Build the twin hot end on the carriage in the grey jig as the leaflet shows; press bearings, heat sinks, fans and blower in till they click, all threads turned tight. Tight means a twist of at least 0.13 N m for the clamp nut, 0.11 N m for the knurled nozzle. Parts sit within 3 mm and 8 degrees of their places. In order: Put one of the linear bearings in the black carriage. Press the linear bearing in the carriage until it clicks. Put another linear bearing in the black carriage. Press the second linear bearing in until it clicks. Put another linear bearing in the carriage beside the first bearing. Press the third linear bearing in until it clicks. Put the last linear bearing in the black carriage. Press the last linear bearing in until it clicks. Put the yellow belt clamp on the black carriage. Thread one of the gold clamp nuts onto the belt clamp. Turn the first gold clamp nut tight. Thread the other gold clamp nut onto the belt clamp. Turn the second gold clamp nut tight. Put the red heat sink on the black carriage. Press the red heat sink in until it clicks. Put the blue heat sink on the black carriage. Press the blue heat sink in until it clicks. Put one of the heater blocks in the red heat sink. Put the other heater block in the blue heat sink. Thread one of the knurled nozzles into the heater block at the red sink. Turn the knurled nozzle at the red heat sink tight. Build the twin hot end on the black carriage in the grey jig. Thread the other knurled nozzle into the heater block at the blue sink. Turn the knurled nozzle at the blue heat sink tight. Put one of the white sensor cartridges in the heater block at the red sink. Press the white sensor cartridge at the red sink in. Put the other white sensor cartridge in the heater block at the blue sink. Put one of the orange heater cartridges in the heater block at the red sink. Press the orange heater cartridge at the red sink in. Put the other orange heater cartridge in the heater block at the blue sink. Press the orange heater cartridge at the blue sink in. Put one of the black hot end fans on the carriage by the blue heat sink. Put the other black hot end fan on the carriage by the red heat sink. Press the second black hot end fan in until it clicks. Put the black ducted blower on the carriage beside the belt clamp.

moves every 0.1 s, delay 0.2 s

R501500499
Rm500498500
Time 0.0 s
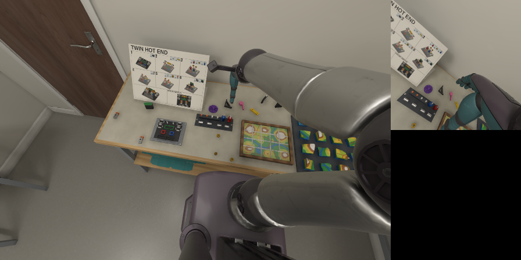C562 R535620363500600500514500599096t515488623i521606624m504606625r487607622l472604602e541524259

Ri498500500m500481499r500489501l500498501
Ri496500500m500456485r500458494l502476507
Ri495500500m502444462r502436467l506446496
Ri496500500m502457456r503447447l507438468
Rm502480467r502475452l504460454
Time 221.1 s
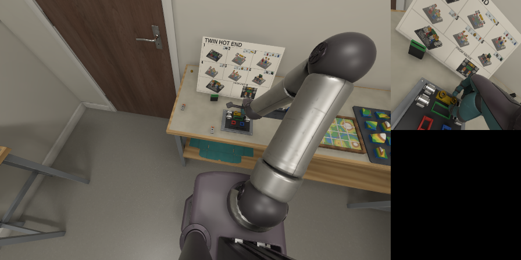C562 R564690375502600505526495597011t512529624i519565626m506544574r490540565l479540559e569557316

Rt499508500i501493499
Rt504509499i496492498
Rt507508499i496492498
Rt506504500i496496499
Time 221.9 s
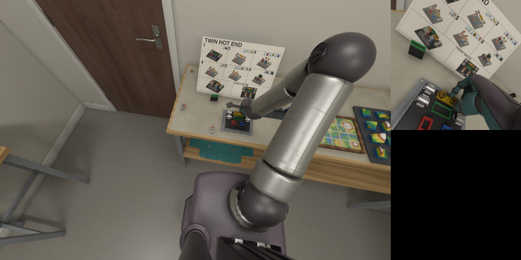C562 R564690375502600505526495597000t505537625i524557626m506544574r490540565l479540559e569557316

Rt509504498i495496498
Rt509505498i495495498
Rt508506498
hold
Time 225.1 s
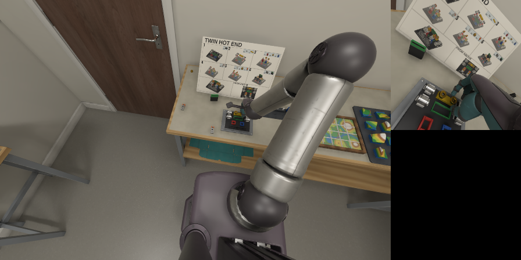C562 R564690375502600505526495597008t507531624i524563626m506544574r490540565l479540559e569557316

Rt505509499i496492498
Rt507508499i496492498
Rt506504499i497496499
Rt507503500i497496499
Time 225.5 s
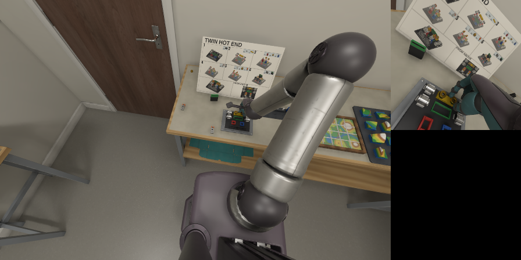C562 R564690375502600505526495597000t504538624i526556625m506544574r490540565l479540559e569557316

Rt507503499i496497498
R500500499t508503499i496497498
Rt509503498i495497498
Rt510504498i495496498
Ri495495498
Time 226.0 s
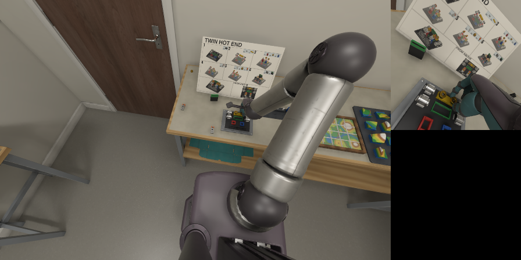C562 R564690375502600505526495597000t506536624i523558626m506544574r490540565l479540559e569557316

Rt508506498
hold
Rt503498500i499502500
Rt502495500i499505500
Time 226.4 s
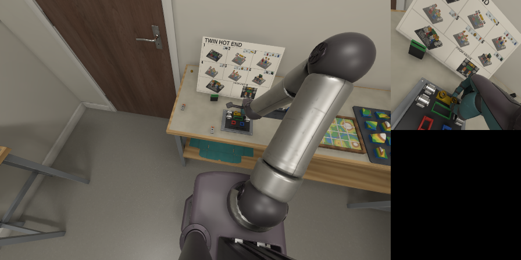C562 R564690375502600505526495597004t513533624i516561626m506544574r490540565l479540559e570557316

Rt500495500
Rt494497500i504502500
Rt489502500i510498500
Rt486506500i512495500
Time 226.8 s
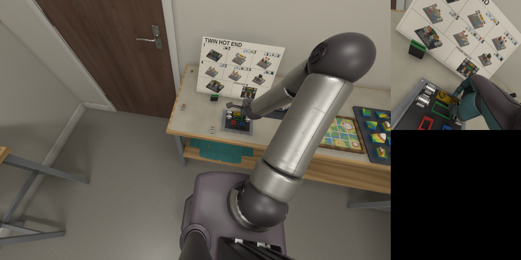C562 R564690375502600505526495597009t516530624i515564626m506544574r490540565l479540559e570558316

Rt490507500i509494500
Rt497508500i503493500
Rt504508500i498492499
Rt507508499i495492498
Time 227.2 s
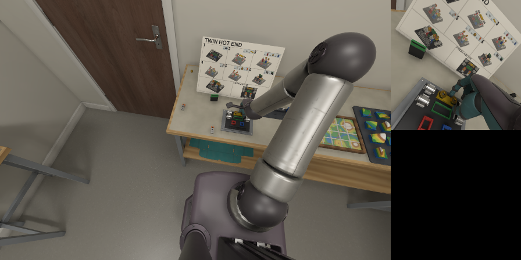C562 R564690375502600505526495597004t502533624i527561626m506544574r490540565l479540559e570558316

Rt507504500i496495499
hold
Rt507503499i497496498
Rt508503499i496497498
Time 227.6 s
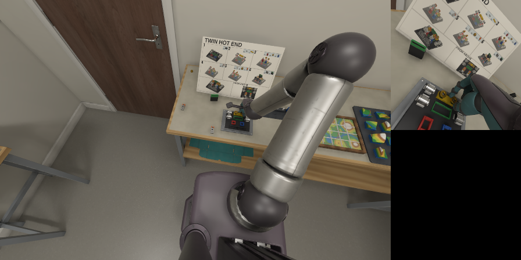C562 R564690375502600505526495597000t504538624i525556626m506544574r490540565l479540559e569558316

Rt509503499i495497498
Rt509504498i495496498
Rt509505498i495495498
Rt508506498i496494498
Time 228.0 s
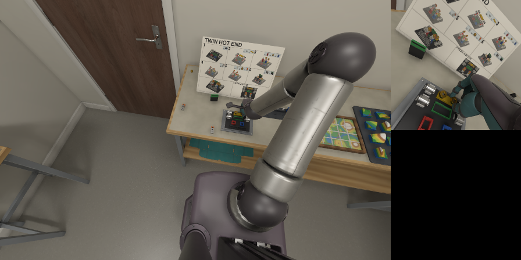C562 R564690375502600505526495597001t507536624i522559626m506544574r490540565l479540559e570558316

Rt507507498
Rt504499500i499501500
Rt503496500i499504500
Rt501495500i499504500
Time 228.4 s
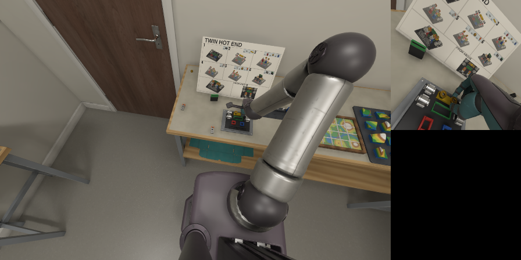C562 R564690375502600505526495597004t514533624i516561626m506544574r490540565l479540559e570558316

Rt497497500i503503500
Rt490500500i508500500
Rt487504500i512496500
Rt488506500i511494500
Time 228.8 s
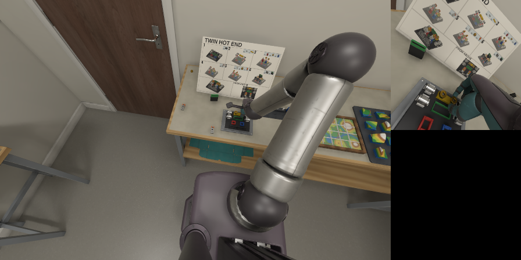C562 R564690375502600505526495597010t516529624i516564626m506544574r490540565l479540559e570558316

Rt494507499i505494499
Rt501508500i499493499
Rt506509499i495492498
Rt508506500
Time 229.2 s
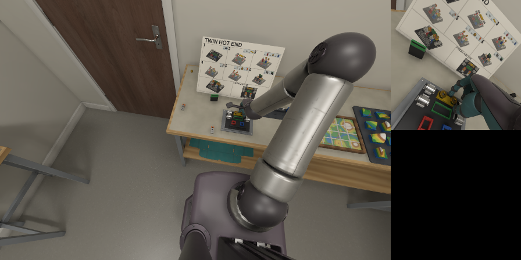C562 R564690375502600505526495597003t502534625i529559626m506544574r490540565l479540559e570557316

Ri497496499
Rt506503500i497496499
Rt507503499i496496498
Rt508503499i495497498
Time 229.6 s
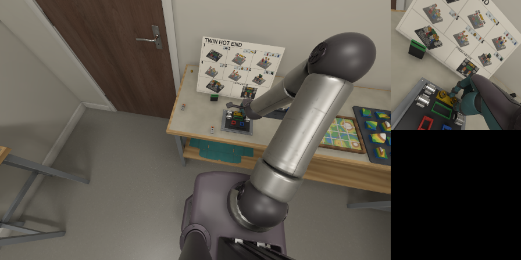C562 R564690375502600505526495597000t505538625i525556626m506544574r490540565l479540559e570557316

Rt509503498i495496498
Rt509504498i495496498
Rt509505498i496495498
Rt508506498
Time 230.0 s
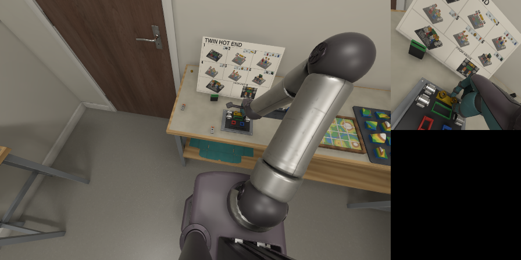C562 R564690375502600505526495597002t508535625i520559626m506544574r490540565l479540559e570557316

Rt504500500i498500500
Rt503497500i499503500
Rt502495500i499505500
Rt499496500i501504500
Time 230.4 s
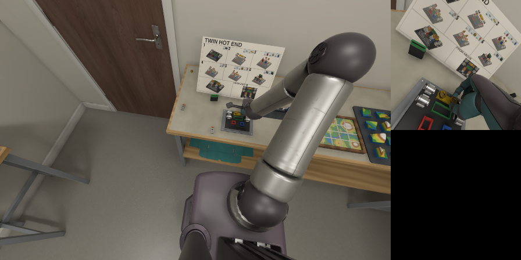C562 R564690375502600505526495597004t515533624i516561626m506544574r490540565l479540559e570558316

Rt493498500i506501500
Rt488503500i511497500
Rt487506500i512494500
Rt492507500i508494500
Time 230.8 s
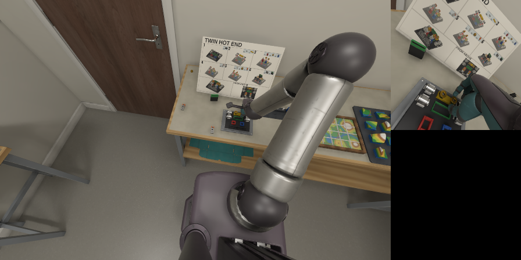C562 R564690375502600505526495597011t515529624i516565626m506544574r490540565l479540559e570558316

Rt499508499i501493499
Rt504509499i496492498
Rt506508499i495492498
Rt506504500i496495499
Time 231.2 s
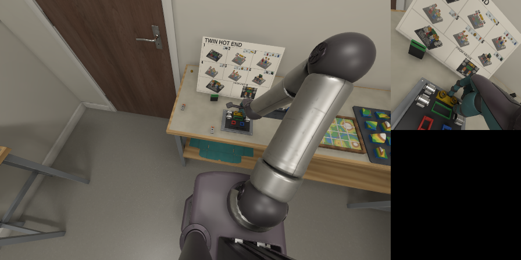C562 R564690375502600505526495597001t502536624i528559626m506544574r490540565l479540559e570558316

Rt506503500i497496499
Rt507503499i497497498
Rt508503499i496497498
R501500499t509503498i495497498
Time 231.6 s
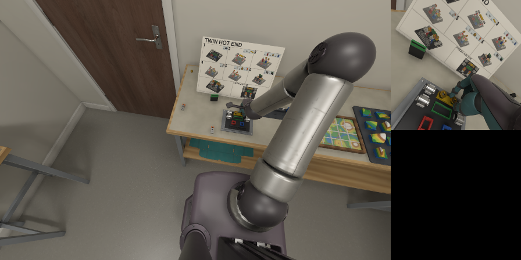C562 R564690375502600505526495597000t504538624i525556626m506544574r490540565l479540559e570557316

Rt509504498i495496498
Rt509505498i495495498
Rt508506498
hold
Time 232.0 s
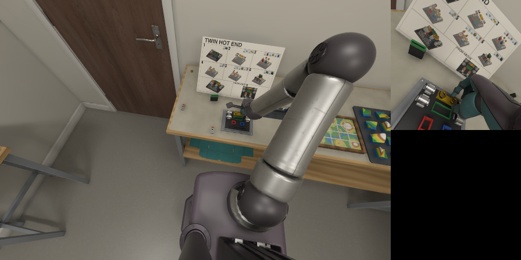C562 R564690375502600505526495597002t508535624i520559626m506544574r490540565l479540559e570558316

Rt504499500i499502500
Rt502496500i499505500
Rt501495500
Rt496497500i504503500
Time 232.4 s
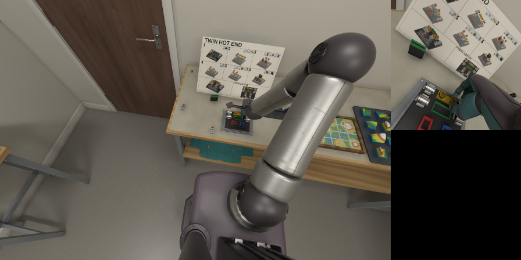C562 R564690375502600505526495597004t515533624i516561626m506544574r490540565l479540559e570558316

Rt490501500i509499500
Rt486505500i512495500
Rt489507500i510493500
Rt496507500i504493500
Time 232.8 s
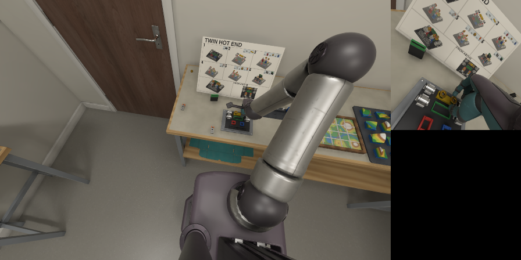C562 R564690375502600505526495597010t512529624i519565626m506544574r490540565l479540559e570558316

Rt503508500i498493499
Rt506508499i495492498
Rt507505500i496495499
Ri497496499
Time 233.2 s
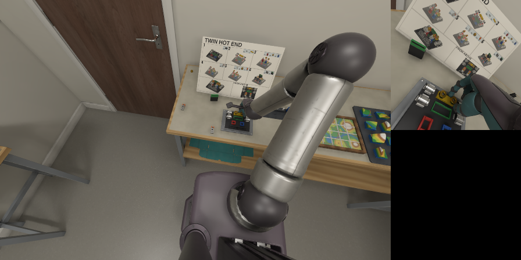C562 R564690375502600505526495597000t503537624i527557626m506544574r490540565l479540559e570558316

Rt507503499i497496498
Rt507503499i496496498
Rt508503498i495497498
Rt509504498i495496498
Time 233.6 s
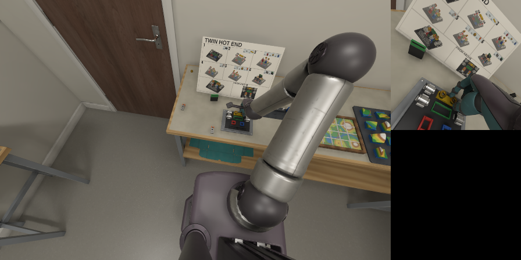C562 R564690375502600505526495597000t505538625i525557626m506544574r490540565l479540559e570558316

Rt509505498i495495498
Rt509506498i496494498
hold
Rt504499500i498501500
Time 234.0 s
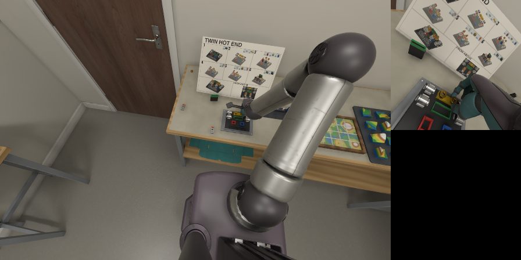C562 R564690375502600505526495597003t510534624i519560626m506544574r490540565l479540559e570558316

Rt502497500i499504500
Rt502495500i500505500
Rt498497500i502503500
Rt492499500i507501500
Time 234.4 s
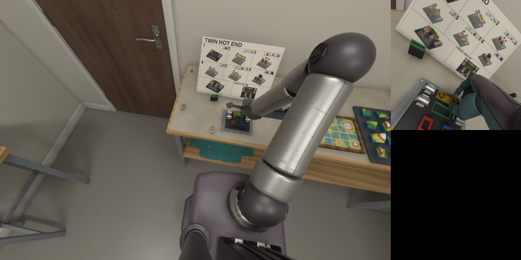C562 R564690375502600505526495597006t515532624i515562626m506544574r490540565l479540559e570558316

Rt487504500i511497500
Rt487506500i511494500
Rt493507500i506493500
Rt500508500i500493499
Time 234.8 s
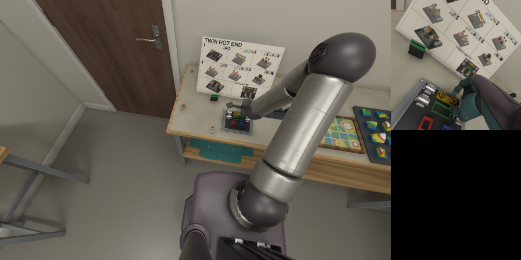C562 R564690375502600505526495597009t509530624i522564626m506544574r490540565l479540559e570558316

Rt505509499i496492498
Rt507508499i496492498
Rt507504500i497495499
Ri497496499
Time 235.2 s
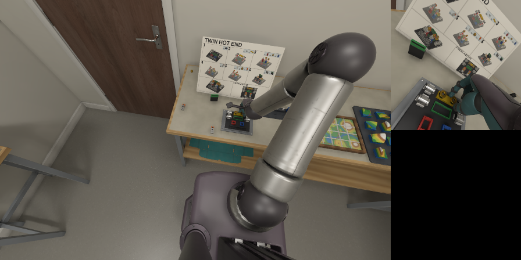C562 R564690375502600505526495597000t503538625i526556626m506544574r490540565l479540559e570558316

Rt507503499i496497498
Rt508503499i495497498
Rt509503498i495496498
Rt509504498i495495498
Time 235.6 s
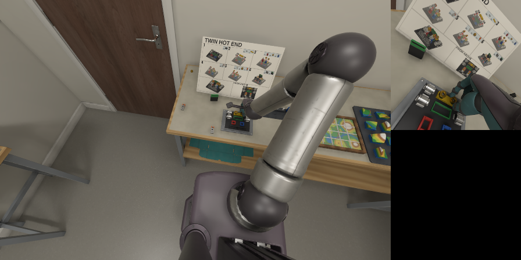C562 R564690375502600505526495597000t506537625i523558626m506544574r490540565l479540559e570558316

Rt509505498i495495498
Rt508506498i497494498
Rt507507498
Rt503504499i500496499
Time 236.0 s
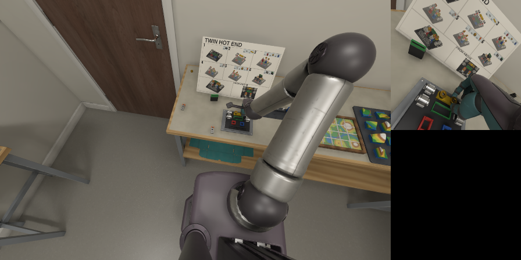C562 R564690375502600505526495597004t511534624i517560626m506544574r490540565l479540559e570558316

Rt502499500i500502500
Rt501495500i499505500
hold
hold
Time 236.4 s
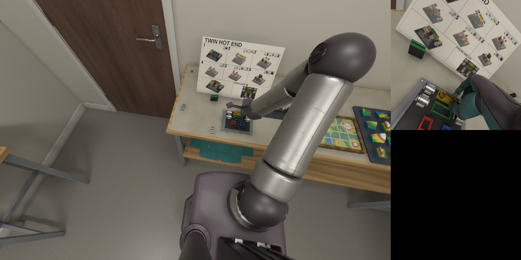C562 R564690375502600505526495597006t516532624i515562626m506544574r490540565l479540559e570558316

Rt499499500i500501500
hold
Rt500499500
hold
Rt499500500r500500501l500499500
Rt499500500
R500499499500496500500
R500500499500488500500
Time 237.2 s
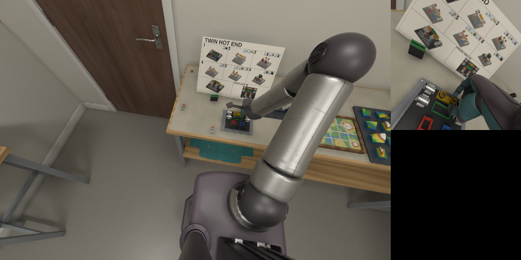C562 R564690375502600505526495597012t515528624i515565626m506544574r490540566l479539559e570558316

R500500499500482501500
R501500499500478501500
R501499499500478501500
R501499499501478500500
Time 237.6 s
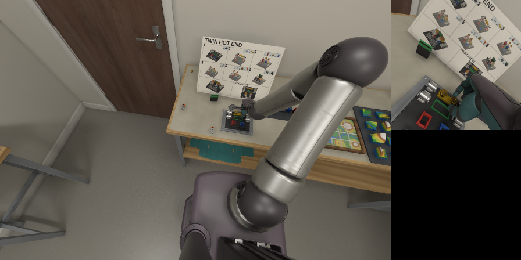C562 R564690376501600505511495599011t515528624i515565626m506544574r490540566l479539559e575558314

R500499499501478500500
R500500499500478500500
R500500499500477500500
R501499499500477501500
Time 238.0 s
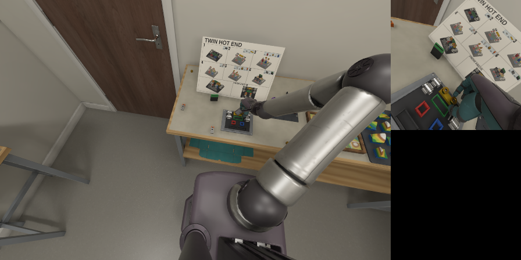C562 R564690376500600505483495598011t515528624i515565626m506544574r490540566l479539559e588562308

R501499499500478501500
R501499499500478501500
R500499499501482500500
hold
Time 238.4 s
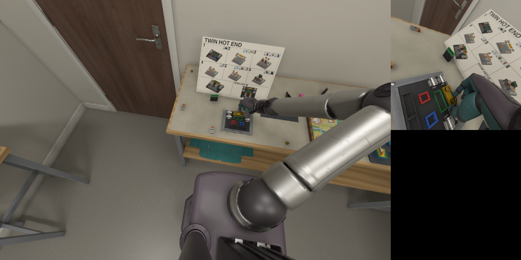C562 R564690376498600504456495590011t515528624i515565626m506544574r490540566l479539559e603571300

hold
hold
hold
hold
